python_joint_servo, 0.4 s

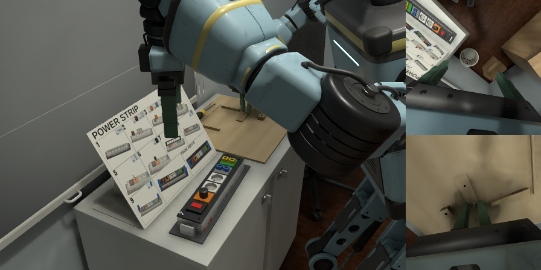R joints 61 92 -83 100 -96 51 -39, 288 -573 35, -1 0 -100, 76 -65 -1, 20. L joints 123 40 -75 84 -80 115 -133, 509 263 459, 0 0 -100, 0 100 0, 110. Torso joints 473. Base. Camera 457 838 753, 1 -86 -51, -100 1 -2
right.servo_j([1.059, 1.604, -1.450, 1.743, -1.681, 0.888, -0.681])
right.gripper.move(0.020)
left.servo_j([2.141, 0.705, -1.314, 1.463, -1.400, 2.008, -2.319])
left.gripper.move(0.110)
torso.move(0.473)
base.move(0.000, 0.000, 0.000)

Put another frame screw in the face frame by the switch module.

right.servo_j([1.049, 1.591, -1.457, 1.729, -1.687, 0.870, -0.679])
right.gripper.move(0.000)
